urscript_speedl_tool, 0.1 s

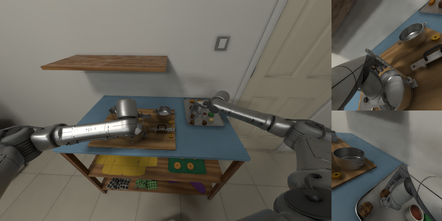R 197 520 605, -31 94 -10, -31 0 95, 12, tips 15 30 135, 16 69 135, 7 48 71, -11 45 64. L -180 470 448, -13 99 -3, 16 -1 -99, 104, tips 8 18 128, 26 -117 133, 7 -114 134, -11 -112 131. Base. Head -14 38. Camera 552, 0 62 79, 100 0 0

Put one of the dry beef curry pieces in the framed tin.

speedl(in_tool([0.048, -0.004, -0.091, 0.00, 0.00, 0.00]), a=5) # right
rq_move(255) # right
set_thumb([-0.011, -0.004, -0.005]) # right
set_index([0.000, 0.000, 0.000]) # right
set_middle([0.000, 0.000, 0.000]) # right
set_ring([0.000, 0.000, 0.000]) # right
speedl(in_tool([-0.026, 0.000, -0.172, 0.00, 0.00, 0.00]), a=5) # left
rq_move(0) # left
set_thumb([-0.012, 0.038, -0.016]) # left
set_index([-0.002, -0.017, -0.027]) # left
set_middle([0.000, -0.045, -0.025]) # left
set_ring([0.000, -0.044, -0.027]) # left
set_base([0.000, 0.000, 0.00])
set_head([0.00, 0.00])
